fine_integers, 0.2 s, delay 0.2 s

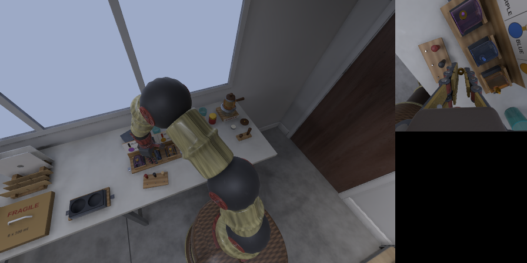R 537 222 962, -1 -1 -100, 87 -49 -1, 13. Base. Camera 46 165 1807, 55 -25 -80, -41 -91 0
53716,22191,96159,-27073,-15921,176,1302,0,0,0

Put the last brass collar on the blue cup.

59567,22111,96926,-28837,-12401,130,909,1,3,-1
